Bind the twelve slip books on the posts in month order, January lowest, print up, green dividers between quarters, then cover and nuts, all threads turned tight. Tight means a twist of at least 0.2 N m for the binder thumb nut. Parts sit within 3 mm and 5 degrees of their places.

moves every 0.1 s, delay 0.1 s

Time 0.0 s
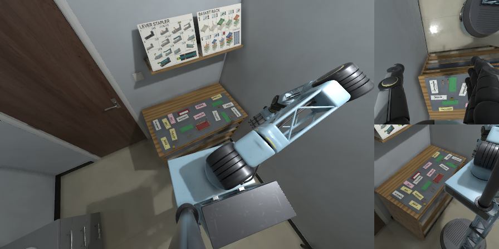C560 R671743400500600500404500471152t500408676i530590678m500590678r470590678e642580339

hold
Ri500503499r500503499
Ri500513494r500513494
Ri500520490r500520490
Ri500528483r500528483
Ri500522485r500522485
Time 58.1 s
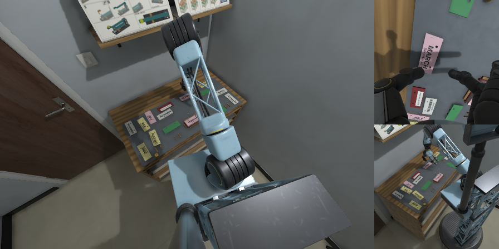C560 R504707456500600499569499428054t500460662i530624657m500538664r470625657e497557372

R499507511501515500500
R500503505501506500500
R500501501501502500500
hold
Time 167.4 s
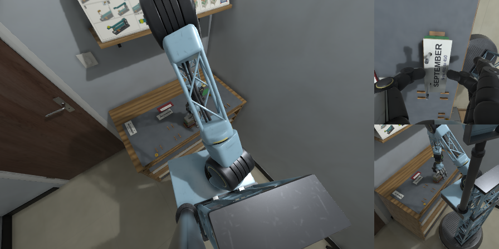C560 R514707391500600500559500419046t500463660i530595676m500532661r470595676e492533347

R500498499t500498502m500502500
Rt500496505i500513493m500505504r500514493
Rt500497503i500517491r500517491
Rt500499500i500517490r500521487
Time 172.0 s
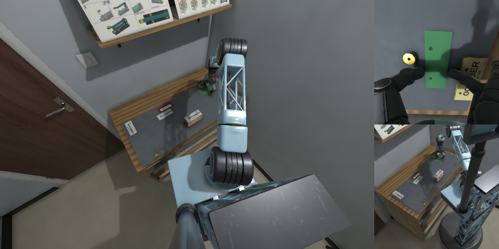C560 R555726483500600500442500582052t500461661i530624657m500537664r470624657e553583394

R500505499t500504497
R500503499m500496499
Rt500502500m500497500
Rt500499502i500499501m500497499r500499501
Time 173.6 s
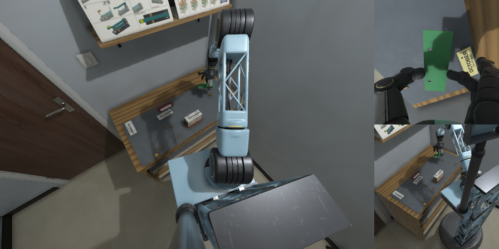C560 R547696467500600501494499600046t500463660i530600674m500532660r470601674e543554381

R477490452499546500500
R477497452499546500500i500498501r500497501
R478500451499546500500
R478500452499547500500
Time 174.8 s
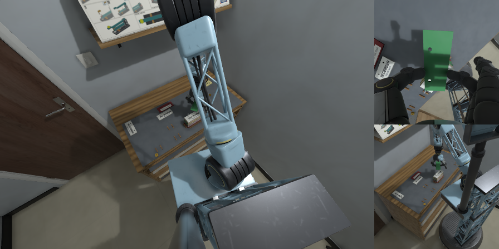C560 R519692405500600501591500458046t500463660i530596676m500532660r470594676e501527345

R483500463500536500500
R488500473500526500500
R493500484499515500500
R496500493499506500500
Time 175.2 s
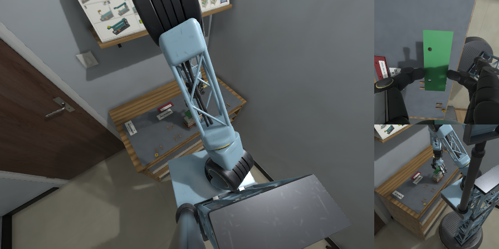C560 R512692390500600501561501421046t500463660i530596676m500532660r470594676e492524334

R499501498499502500500
R500500500
hold
hold
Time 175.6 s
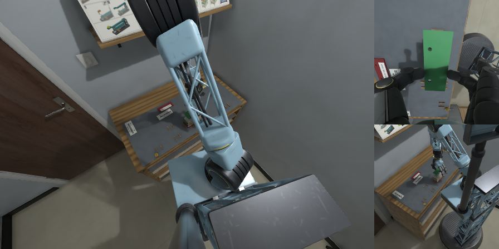C560 R512692389500600500558500418046t500463660i530596676m500532660r470594676e490524333

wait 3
R501501499
R501503499500499500500
R500504499
R500505499t500505497i500499500m500495499
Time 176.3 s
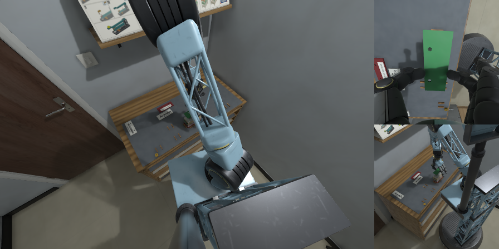C560 R512693389500600500559500419046t500463660i530596676m500532660r470594676e491524334

R501507499
R501507500
R500505501
hold
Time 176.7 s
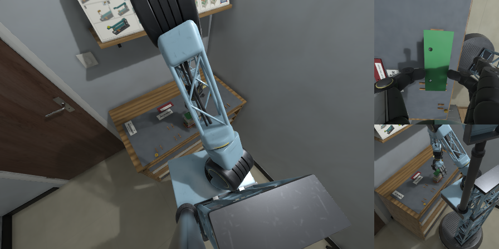C560 R512696389500600500559500419046t500464658i530595676m500534661r470594676e491526336

R500501500
Rt500503499m500492497
hold
hold
R500504500
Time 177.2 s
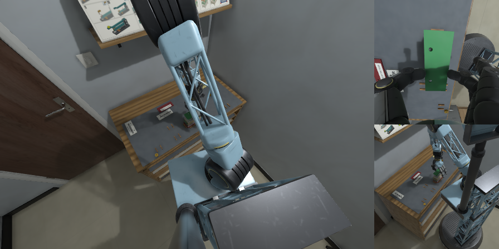C560 R512696389500600500559500419046t500464658i530595676m500534661r470594676e491526337

R500509500
R500518499t500502500i500502499m500494498r500502499
R500527499i500505498m500493498r500505498
R501526500t500502502i500506497m500492497r500506497
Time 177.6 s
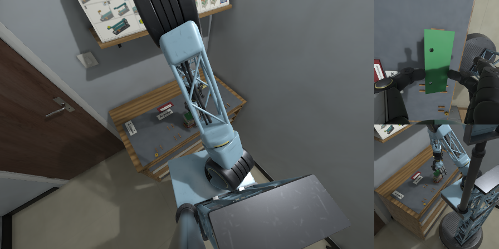C560 R512700389500600500559501419045t500464657i530595676m500533661r470595676e491527339

R501514500
Rt500500501i500508495m500500501r500508496
Rt500497502i500516490m500506503r500515491
R499499500t500495503i500520487m500510505r500516490
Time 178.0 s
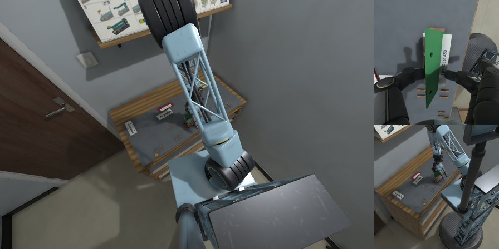C560 R512706389500600500559500419038t500466658i530603672m500527659r470603672e491532345

R500498500i500518487r500516489
Rr500512490
hold
Ri500502498r500503497
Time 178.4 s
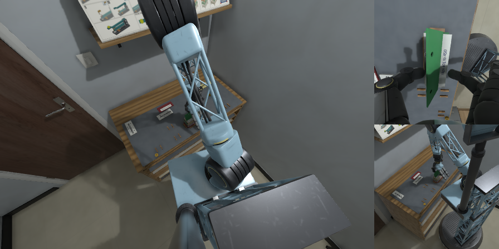C560 R512705389500600500559500419051t500462661i530623658m500536664r470622660e491531345

Rr500505496
Rt500502497m500499498r500505496
R500500501499500499500t500506496m500495496
R500499501497500498500t500509497m500492497
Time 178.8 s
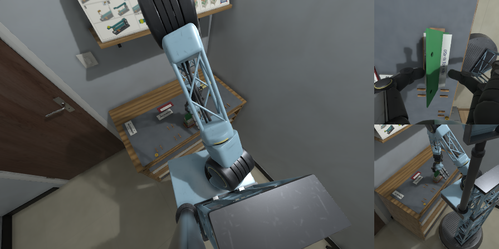C560 R512705389500600500559500419050t500462660i530624657m500536663r470624657e491531345

R500497502493500495500t500510498m500490498
R500496503490500493500m500495500
R500496504489500492500t500505500m500495500
R501496505489500492500t500501500m500499499
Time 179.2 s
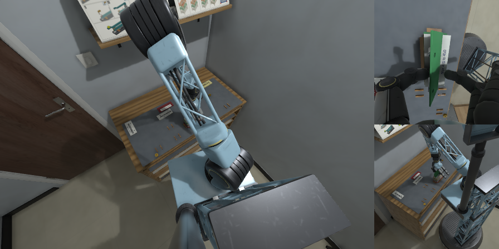C560 R512704390507599489558487420032t500472657i530625657m500527660r470623658e481537343

R501495504489500491500t500502499i500497502m500496498r500499500
R500496504489500491500t500500501i500501500m500497500r500501499
R500496504488500492500t500499500i500501500m500500501r500502498
R501496504489500492500t500501499i500499501m500497499r500503498
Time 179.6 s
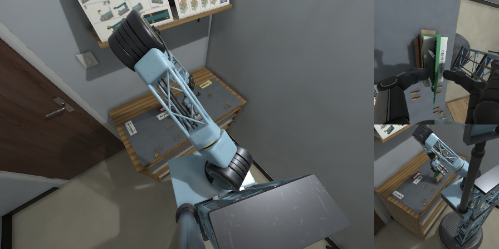C560 R513702391520594473555467424027t500473658i530624657m500523659r470621661e468547342

R502497503492500494500t500501500i500499500m500499500r500504497
R500499501495500497500
Rt500503500i500502498m500496499r500499500
Rt500500501i500505495m500500501r500501499
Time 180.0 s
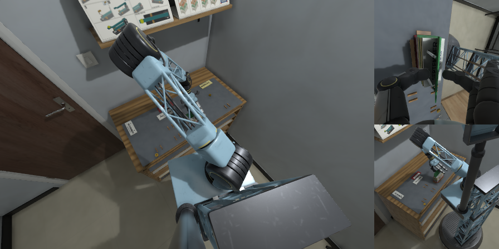C560 R513701392526589463552455428025t500474657i530619662m500523660r470624658e463555345

R500500499500500500500t500502499i500504496m500497499r500501499
Rt500501500i500505496m500502501r500505496
Rr500504496
Rr500503497
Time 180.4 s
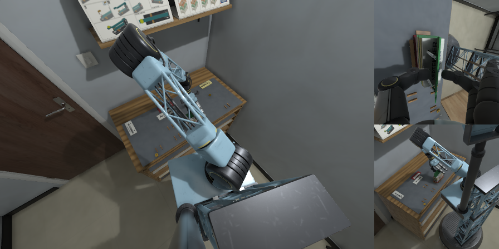C560 R513701392526589463552455428022t500475657i530620661m500521659r470623659e463555345

Ri500504496r500501499
hold
Rt500502500m500498500
Rt500505500m500495500
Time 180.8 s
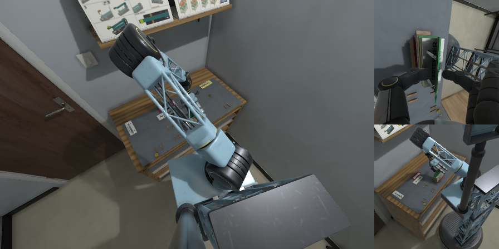C560 R513701392526589463552455428023t500476658i530621660m500522660r470625657e463555345

R501499499
Rt500504500m500495500
Rt500503500m500495500
Rt500503500m500495500
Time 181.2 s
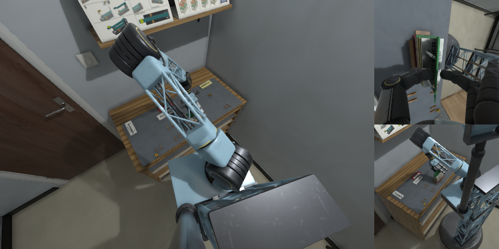C560 R513700391526589463552455428013t500480658i530621661m500517660r470625657e463555345

Rt500503500m500495500
Rt500504500m500495500
Rt500504500m500495500
Rt500504500m500495500
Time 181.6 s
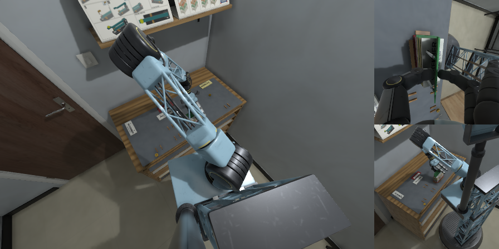C560 R513701391526589463552455428004t500483658i530621661m500511660r470625657e463555345

Rt500504500m500499500
Rt500505500m500501500
Rt500501499i500503497m500497498r500499501
Rt500502497i500500499m500492495r500495505
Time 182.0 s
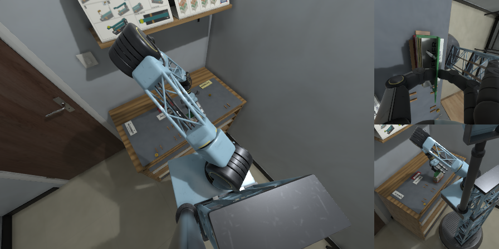C560 R513700391526589463552455428000t500487659i530621661m500511661r470625657e463555345

Rt500503496i500496503m500488493r500493506
Ri500494505m500490495r500492506
Rt500505498i500495504r500490507
Ri500496503r500494505
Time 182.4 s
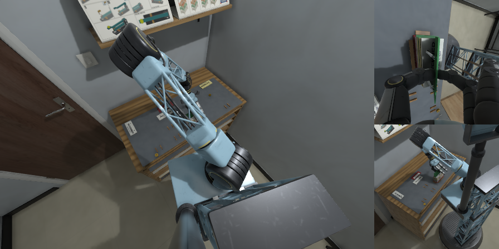C560 R513701391526589463552455428000t500486657i530613667m500508659r470614666e463555345

Rr500497502
R500499500i500497502
R500495500
R500488500r500497502
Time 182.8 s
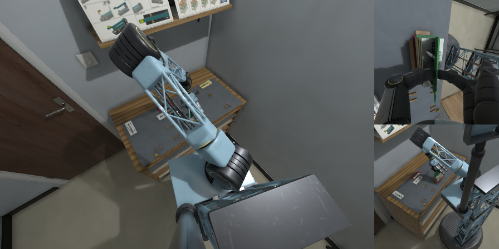C560 R513700391526589463552455428000t500487657i530609670m500508659r470608670e463555345

R500475499
R501466500i500498501r500497502
R502468501
R505477504
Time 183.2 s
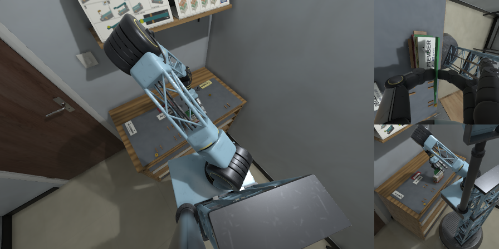C560 R514689392526589464552455427000t500487657i530607671m500508659r470606672e465548340

R513489509i500497502
R524496516499500499500
R537500524
R545501529
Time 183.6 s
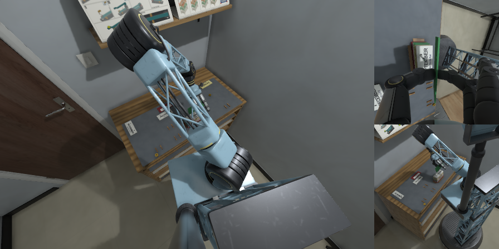C560 R523685398527589463552454428000t500487657i530604673m500508659r470605672e470547344

R550502531
R551505532i500501499
R551516533500500499500
R549528532
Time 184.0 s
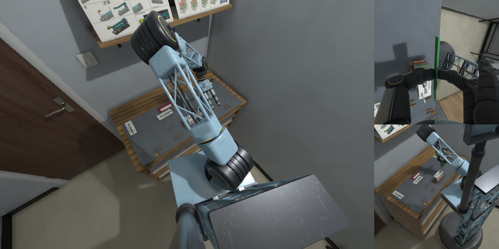C560 R542686410527589462552454428000t500487657i530604673m500508659r470605672e477552356

R543540528i500498501
R536547523
R523551515501499500500i500496502
R512550508
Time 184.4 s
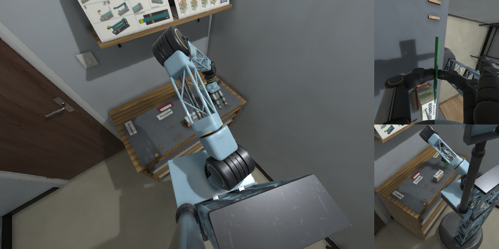C560 R559704421527588461551453428000t500487657i530603673m500508659r470605672e487568374

R503543502
R500533500t500505497i500497501
R499520500
R500509500i500497501
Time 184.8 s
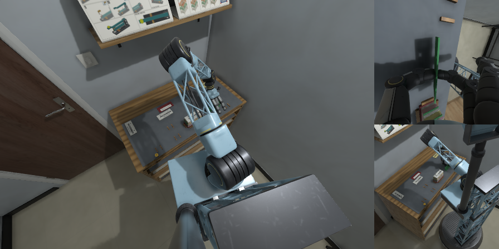C560 R561720423528588462552453429000t500487657i530599675m500508659r470605672e490581381

R500505499i500496501
R500505499
hold
hold
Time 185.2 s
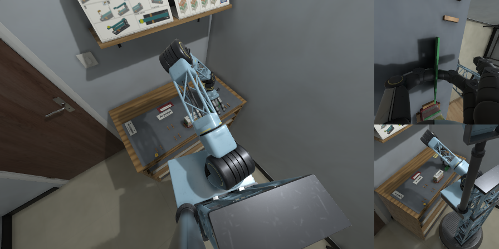C560 R561723423527588462552453428000t500487657i530594676m500508659r470605672e490583382

Rt500504498m500492496
Rt500502499m500496498
Rt500499500m500499500
Rm500501500
Rt500499500
Rt500499500m500501500
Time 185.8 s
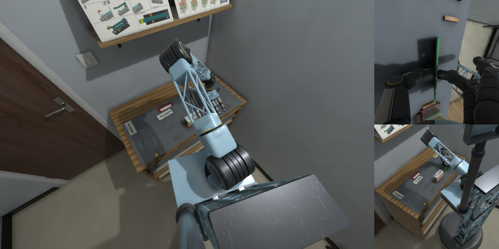C560 R561723423527589462552453428000t500486657i530594676m500509659r470605672e490583382

Rt500498500i500502499m500502500r500501499
Rt500494500i500506498m500507500r500503498
R500500500t500490500i500517491m500512500r500511492
Rt500489501i500520489m500512501r500512491
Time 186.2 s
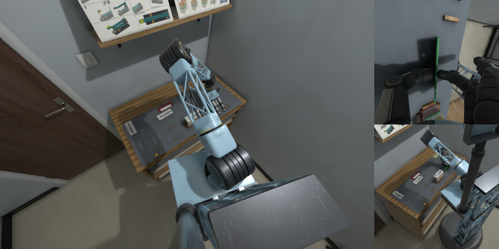C560 R561723422527588462552453428005t500484657i530596675m500512659r470606671e490583382

Ri500519488r500512491
Ri500514490r500510492
Ri500509493r500507494
hold
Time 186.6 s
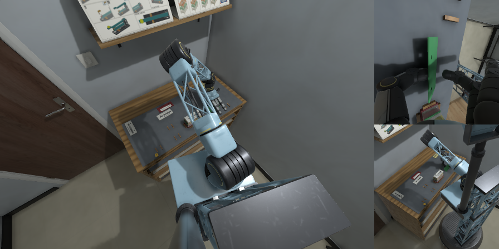C560 R561723422527588462552453428026t500474658i530619662m500523660r470620661e490583382

Ri500503497r500503498
R499500501
R499500502i500503497
R498500503i500504496
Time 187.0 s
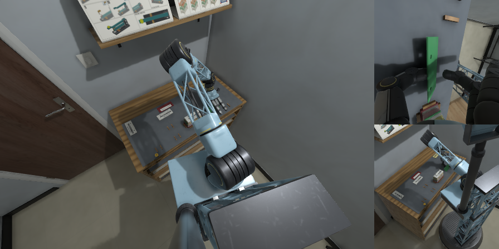C560 R561723423527588462552453428027t500472658i530622660m500523660r470625657e490583382

R497500504r500501499
R495500506
R494500508r500502498
R493500509
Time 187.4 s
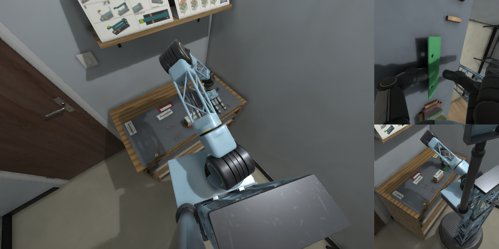C560 R559723425528588462552453428028t500472658i530622660m500523660r470623658e489584383

R493500510
R493498511
R493496511m500501500
R494494509t500496500m500504500
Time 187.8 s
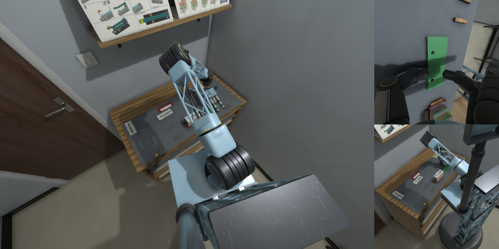C560 R557723429528588462552453428028t500472658i530622660m500523660r470623659e489585383

R495491507t500493500m500508500
R497492504t500490502m500510500
Rt500491503m500510503
hold
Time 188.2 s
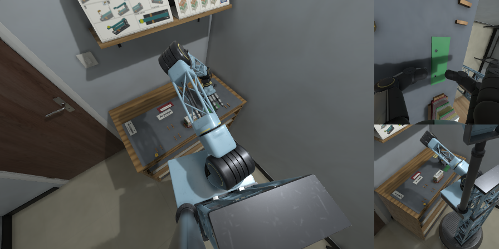C560 R554720432528588462552453428040t500467658i530622660m500530660r470623659e489584382

hold
R500499500
R500494500
R500488500
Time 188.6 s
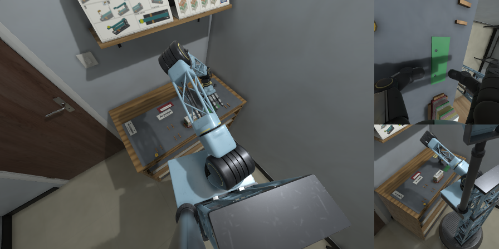C560 R554719432528588462552453428052t500461661i530622660m500536663r470623659e489584382

R500485500500498500500
R500485499500495500500
R500491498501487501500
R501496498502478502500
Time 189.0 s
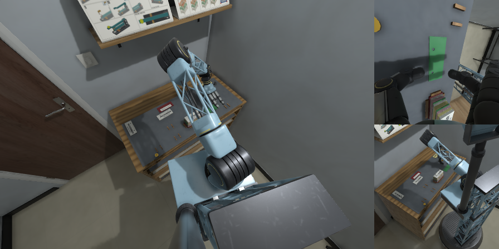C560 R554714432529589463554454430052t500461661i530622660m500536663r470623659e488580380

R502499496503467504500
R502499495504459505500
R502499494503455506500
R503499494502454507500
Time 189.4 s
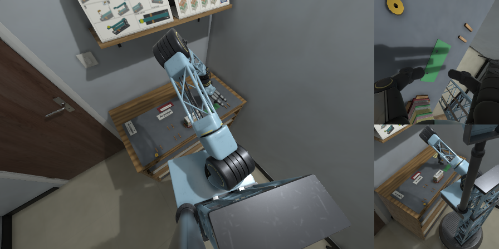C560 R555713431536592482582460460052t500461661i530622660m500536663r470623659e487568374

R504499495501457507500
R504499495501460506500
R503499496500464506500
R503500497498467506500
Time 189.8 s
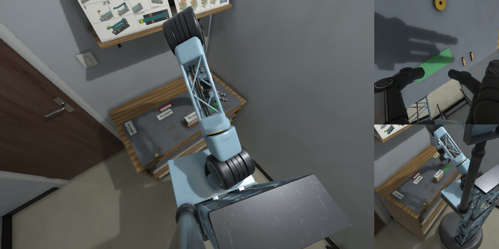C560 R556713429531595506593469519052t500461661i530622660m500536663r470623659e502551371

R503500498498469505500
R503500498497469505500e551485500
R503499497496469505500
R504500497496468504500e552490499
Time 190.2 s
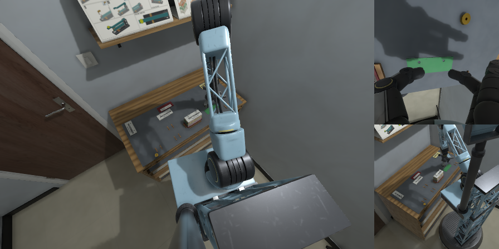C560 R557713429519597515575476562052t500461661i530622660m500536663r470623659e523543371

R505500498496467504500e551493498
R503500498495467504500e553496498
R503500498494466503500
R504500498493461503500
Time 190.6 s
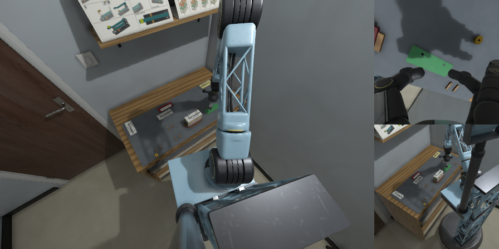C560 R558713428506599514532485594052t500461661i530622660m500536663r470623659e548540370

R504501498493457502500
R504500498493456501500
R503501497493458499500
R502500499495466498500
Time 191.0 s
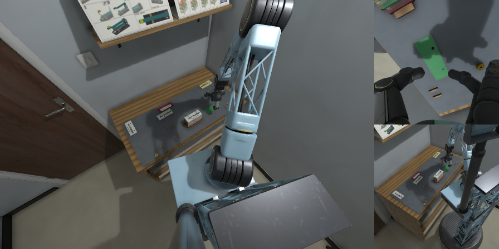C560 R559713427499600506477494597052t500461661i530622660m500536663r470623659e562541369

R501500499496476499500
R501500500498487499500
R501500499499495500500
R500500499500499500500
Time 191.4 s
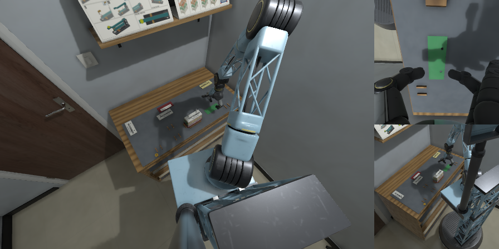C560 R560713426500600500442500582052t500461661i530622660m500536663r470623659e568543370

hold
hold
hold
R500500500
hold
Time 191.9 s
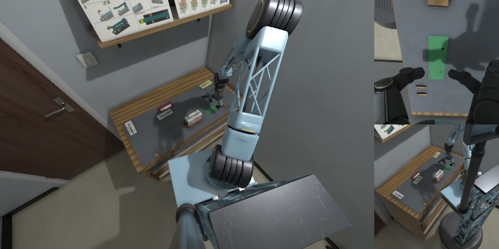C560 R560713426500600500441500581052t500461661i530622660m500536663r470623659e568543369

hold
R500506501
R500514501
R500526501
R500533500
